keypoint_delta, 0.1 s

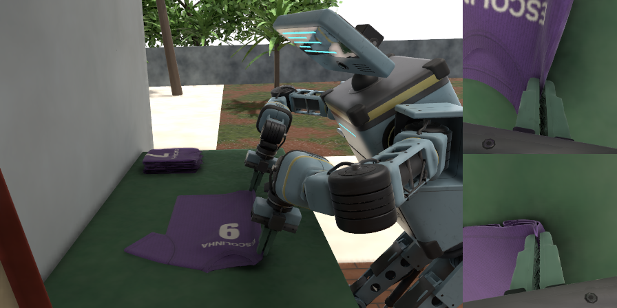R 61 506 1354, -33 94 1, 94 33 0, 3. L 63 506 923, -33 95 1, 95 33 0, 4. Base. Camera 539, -1 27 96, 100 3 0

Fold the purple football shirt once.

R510504501502499499493497499 L510504500493497498502499498 B500500500
